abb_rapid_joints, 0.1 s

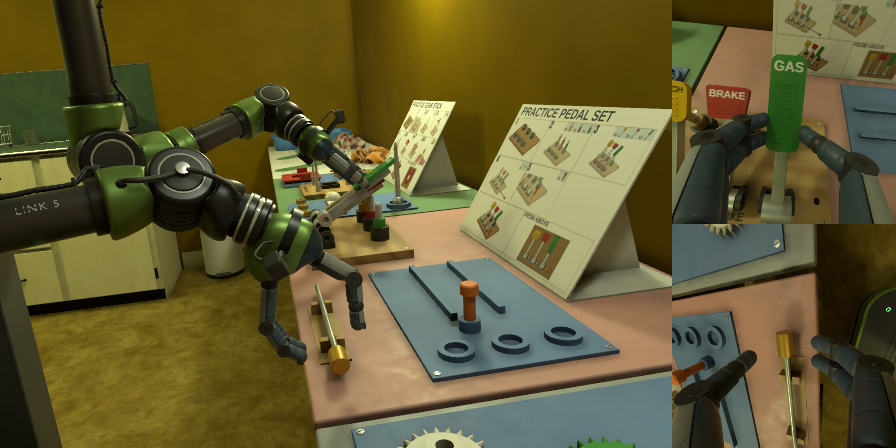R joints -31 -20 113 -37 -41 -143, 441 -89 48, 36 -5 -93, -92 -16 -35, 59, tips 0 -39 145, 12 38 146, -12 38 146. L joints 41 -8 114 56 -90 50, 497 395 141, 70 14 -70, 19 -98 -1, 29, tips 0 23 144, 12 -24 146, -12 -24 146. Torso joints 643. Base. Camera 492 -644 325, -5 97 -25, 100 3 -8
T_ROB_R: MoveAbsJ [-31.3,-20.1,112.6,-37.3,-40.9,-142.5], vmax, fine, tool0;
T_ROB_R: g_MoveTo 59.3;
T_ROB_R: Set_thumb [0.0,-38.9,145.5];
T_ROB_R: Set_index [11.5,37.5,146.5];
T_ROB_R: Set_middle [-11.5,37.5,146.5];
T_ROB_L: MoveAbsJ [40.9,-8.2,113.7,55.9,-89.7,50.2], vmax, fine, tool0;
T_ROB_L: g_MoveTo 29.1;
T_ROB_L: Set_thumb [0.0,22.7,144.2];
T_ROB_L: Set_index [11.5,-23.6,146.1];
T_ROB_L: Set_middle [-11.5,-23.5,146.4];
Set_torso [643.1];
Set_base [0.0,0.0,0.0];

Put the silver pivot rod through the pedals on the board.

T_ROB_R: MoveAbsJ [-30.9,-20.0,112.0,-37.1,-40.0,-142.8], vmax, fine, tool0;
T_ROB_R: g_MoveTo 59.1;
T_ROB_R: Set_thumb [0.0,-38.6,144.9];
T_ROB_R: Set_index [11.5,38.2,146.4];
T_ROB_R: Set_middle [-11.5,38.2,146.4];
T_ROB_L: MoveAbsJ [40.8,-8.1,113.7,55.7,-89.6,50.4], vmax, fine, tool0;
T_ROB_L: g_MoveTo 14.2;
T_ROB_L: Set_thumb [0.0,-1.3,134.3];
T_ROB_L: Set_index [11.5,-1.9,138.2];
T_ROB_L: Set_middle [-11.5,-1.7,138.4];
